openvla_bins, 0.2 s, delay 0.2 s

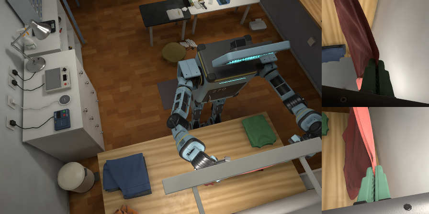R 319 329 1058, 69 44 58, 23 62 -75, 3. L 631 263 1092, -52 73 45, 25 63 -74, 3. Base. Camera 2414, -1 -44 -90

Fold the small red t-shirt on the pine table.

130 145 119 111 130 129 0 131 145 118 111 136 123 0 128 128 128
